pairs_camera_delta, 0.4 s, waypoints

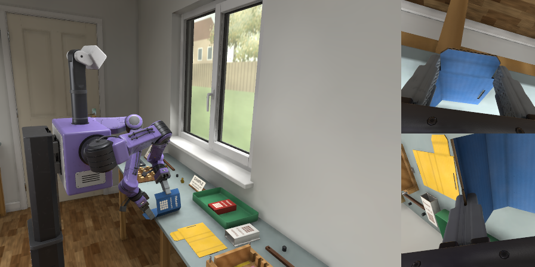R -174 311 1361, 38 84 -39, -45 54 71, 2. L -272 415 1344, 37 80 47, -58 -19 79, 69. Base. Camera 1486, 4 -98 -22

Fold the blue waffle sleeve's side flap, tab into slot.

R: position x=+23 y=+20 z=-30 rotation rx=+0.1 ry=+0.1 rz=+0.1 grip=+40 | L: position x=+0 y=+1 z=+0 rotation rx=+0.0 ry=+0.3 rz=+0.1 grip=-4 | base forward=+0 left=+0 turn_left=+0.1
